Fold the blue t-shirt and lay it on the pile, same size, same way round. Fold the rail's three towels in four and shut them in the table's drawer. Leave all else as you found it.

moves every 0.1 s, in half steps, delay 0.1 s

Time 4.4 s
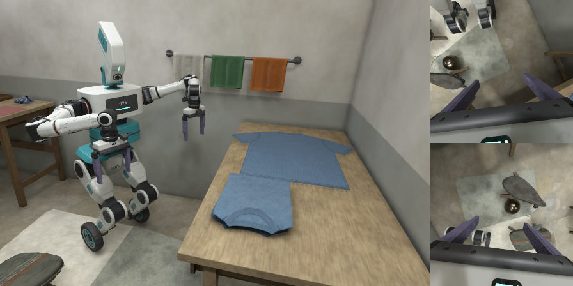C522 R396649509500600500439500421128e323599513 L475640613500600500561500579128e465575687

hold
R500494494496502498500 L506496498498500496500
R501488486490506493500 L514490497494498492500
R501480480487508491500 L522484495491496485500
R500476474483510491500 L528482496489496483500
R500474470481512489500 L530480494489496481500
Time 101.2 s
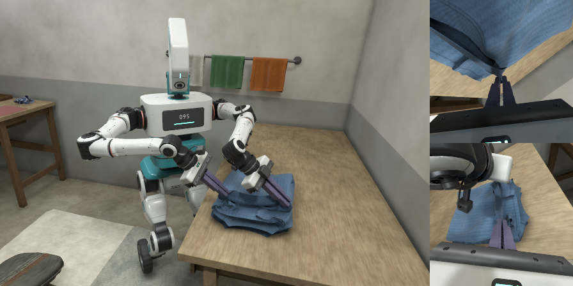C522 R515636458571570507462546420003e395597471 L568636446573567489550458576007e534583527

R500500502500500500500
hold
hold
R496506492504500498500 L500506494500500502500
R495510484508500496500 L499512488
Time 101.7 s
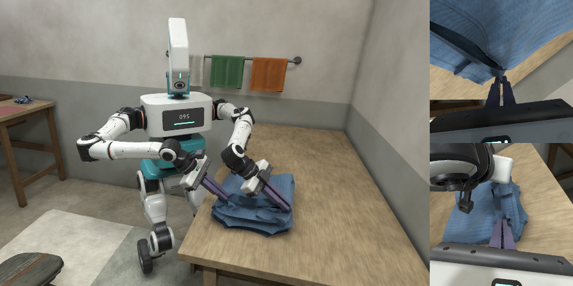C522 R515637458571570507462547420003e394598471 L568637446574566488550458576007e533584527

R493510482510500495500 L495514484500500502500
R495508484508500496500 L497510486
R495504484508500496500 L497506488500500502500
R497504488508500496500 L499504488
hold
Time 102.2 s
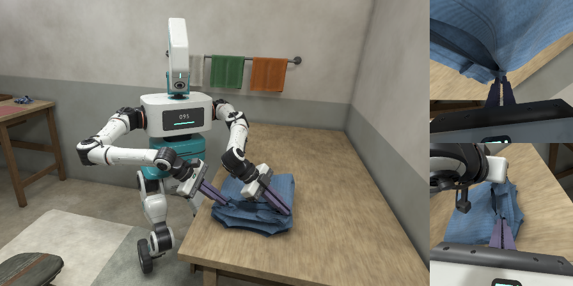C522 R514640454574566512464554424003e394603471 L568640443573568489550459576008e526589525

R500500498 L498502498498500500500
hold
hold
hold
hold
hold
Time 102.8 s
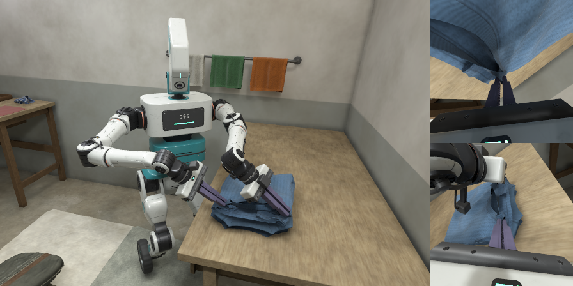C522 R514640453574565513464556425003e394603471 L567640442573568488550460577008e525590524

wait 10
R500500500500500500510
R498498496500500500508 L500498496500500500503
R498496494498502500519 L498496494500502502514
R498494492 L496496492498502502500
R498494492498502502513 L498494492496502502516
R497496486496504504500 L495498486496504504500
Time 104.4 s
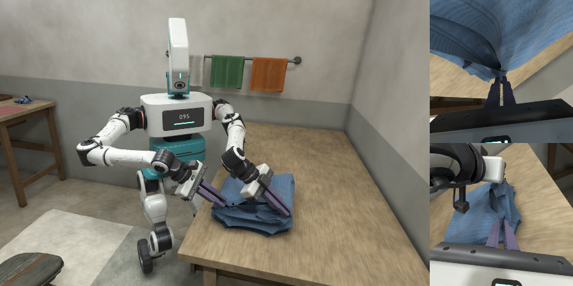C522 R513639451574566511463555425018e394603471 L567639440572568486552461576008e524590524

R495498482494504504506 L493498480494506506517
R493498478494504504500 L487500475492508506500
R491498475494506504500 L488498473490506505517
R493496478492506504500 L487498477492506506500
R493496482492504504506 L489498483492506508505
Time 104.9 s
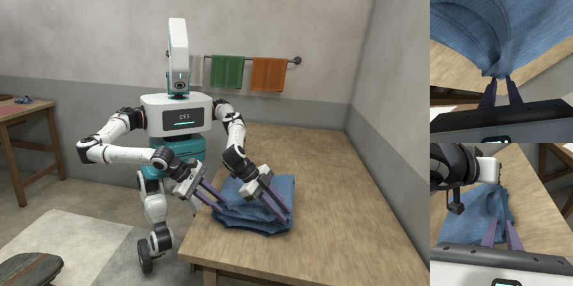C522 R512638446572569505458549424024e394601471 L564639435567571478557469576026e524589524

R491490487492506508500 L492490492492506508500
R488482493487508511505 L490480499491508510505
R486468497485508511500 L488466503493508512500
R482460499485508511505e494452502 L490454505493506512504
R478450501487508513500 L488446507493506510500
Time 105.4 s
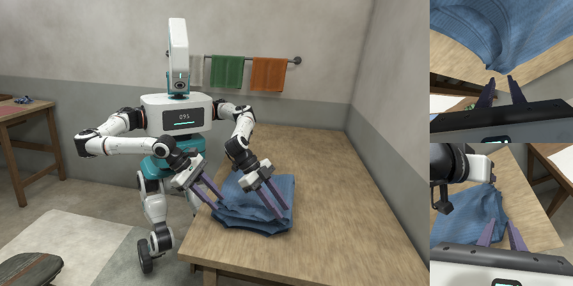C522 R509633443566574492450537422040e393594471 L561633434559574469564480574040e535582528

R478448503487506511500 L488444507493506510500
R486468503492504508500 L494466506496504506500
L498490502
R500502500
hold
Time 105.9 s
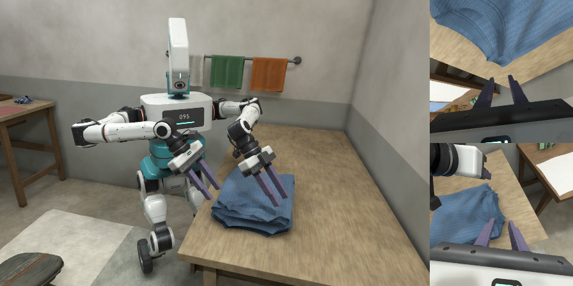C522 R505624444561578484444527422040e392585472 L559624435554576464568486572040e542574532

R500498502 L500498502500500502500
R498490502504506498500 L498492508500496504500
R496482504508512496500 L493484514498494508500
R494478508510516497500 L489480517495492512500
R494476508510518497500 L489476519495490512500
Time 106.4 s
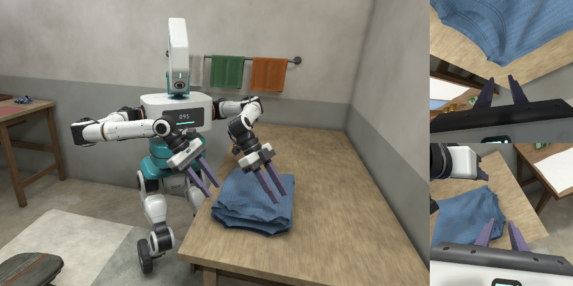C522 R504622444561578483440531426040e391584472 L558622437552577464566490574040e543573533

R492472506510518497500 L489474521495488512500
R490470507512520497500 L485472523493488514503
R491468510512522497500 L486470525493486516500
R491466510512524497503 L486468527495486518500
R489464509514526495500 L484466529495486518500
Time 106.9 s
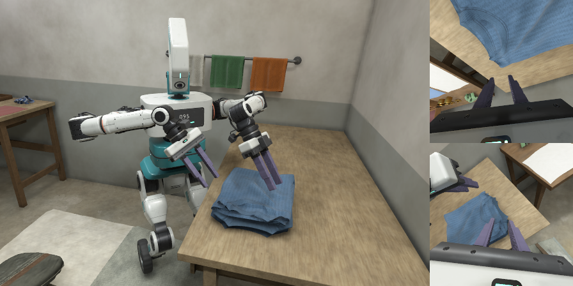C522 R502614447560578480428541443040e390580473 L555614443546582465557503582040e547568537

R489464509516526495500 L482464529493486518500
R489464511516526495500 L482464529493484518500
R489460511516526495500 L482464531493484520500
R487460511516528495500 L482462531493484520500
R487458511516530495500 L482458533493484520503
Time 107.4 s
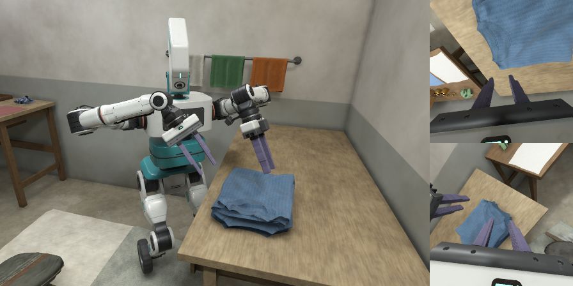C522 R498603450558578476419551470043e389575474 L550604452536587465543518589043e552563543

R487458511516530495500e499468510 L480460533493482520500
R487458511516528495503 L480458533491482519500e519490521
R487458511516530495500 L480458531491484521500
R487458511516530495500 L482458531493484522500
R487458513518530495500 L480458533493482522500
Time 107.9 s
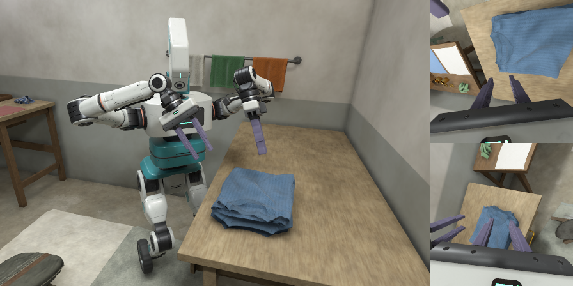C522 R495591453554579472418557503046e389567477 L544592460524589462523532592046e557559549

R487458513518530495500 L480458533493482520500
R487460511516528495500 L480460531493484520500
R487460511516528495500 L480460531493484520500
R487460511516530495500 L482460531493484520500
R487460511514528495503 L482458529493484520503
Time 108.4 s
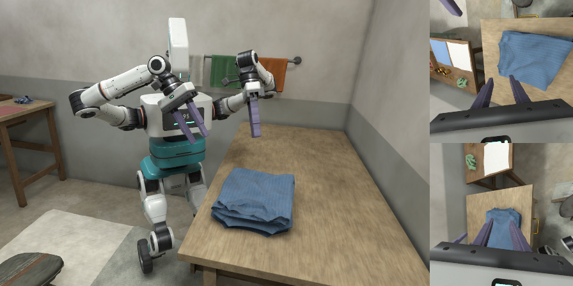C522 R491580456550581471427558535046e390560480 L539581469514590459501541591046e560555555

R487462511514526495500 L482462529493484520500
R487464511516526495500 L482464527493486518500
R489466511514526495500 L484464527493486518500
R491466512512524495500 L484464525493486516500
R489468509512522497500 L485466523495488516500
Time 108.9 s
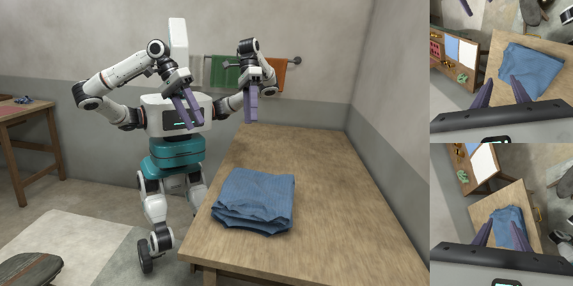C522 R488569460547583470443554562049e393553484 L534569478504588453478547586049e564552562

R490470507512522497500 L487468521495488516500
R492474508512520497500 L489472519495488514500
R492474508510518497500 L489474519495490512500
R494478508508516496500 L489476517495492510500
R496482508506514498500 L491480515495492510500
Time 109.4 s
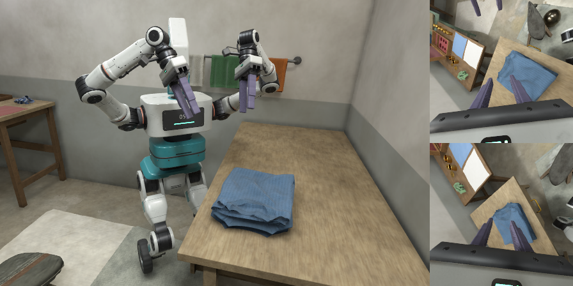C522 R485562462544585471457549576049e394549486 L531562483499586449465547581049e565551566

R498490504504508498500e501488510
R498496500 L498498502
hold
hold
L529524510506498500500
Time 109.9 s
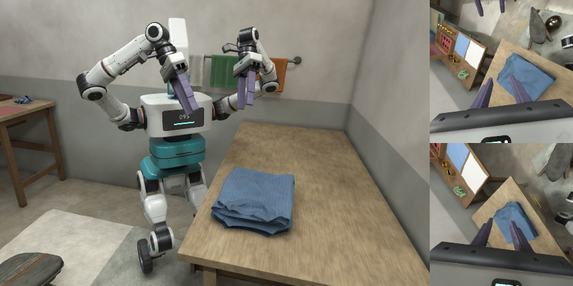C522 R485560462544585471461547579049e395547488 L530560484497585448461547579049e565550567

L559546520512496501500
L569556522514496501500
L563556522512496501500
L559558520512496501500
L557560519514496501500e525526522
